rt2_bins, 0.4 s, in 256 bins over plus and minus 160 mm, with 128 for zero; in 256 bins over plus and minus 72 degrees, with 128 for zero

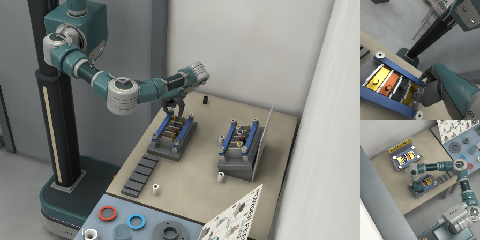R 464 -22 92, 12 5 -99, -99 6 -12, 21, tips 15 25 124, 14 78 126, 7 43 74, -10 41 66, -21 39 59. Base. Camera 909 -1338 1170, -24 74 -63, 94 34 5

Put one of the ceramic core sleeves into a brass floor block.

0 169 97 157 127 133 66 208 128 128 128 129 119 127 128 128 128 128 128 128 128 128 128 128 128 128
